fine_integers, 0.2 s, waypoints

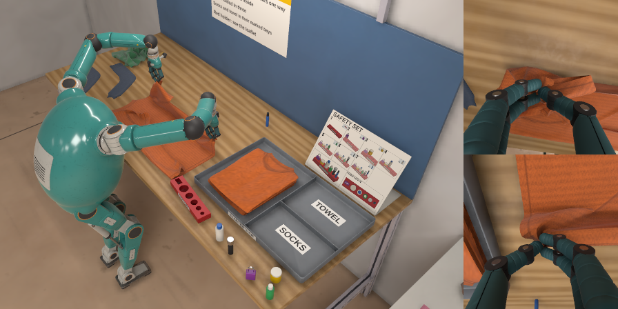R 532 -260 99, 11 2 -99, -2 100 2, 0, tips 0 -6 143, 12 6 145, -12 6 145. L 542 240 179, 7 3 -100, 9 -100 -3, 0, tips 0 5 142, 12 -7 145, -12 -7 145. Base. Camera -439 -1589 1488, 47 57 -68, 77 -64 -1
53205,-26002,9939,-287,30343,254,0,0,-581,14297,1152,619,14482,-1151,642,14530,54156,23960,17887,-31068,-1374,-1147,0,0,462,14246,1152,-675,14472,-1151,-680,14487,0,0,0

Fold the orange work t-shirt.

50707,-25881,9939,-311,30216,267,0,0,985,13468,1151,-643,13862,-1152,-724,13896,49161,24203,17887,-30923,-1980,-1365,0,0,-920,13423,1152,601,13867,-1152,576,13911,-82,1,-2
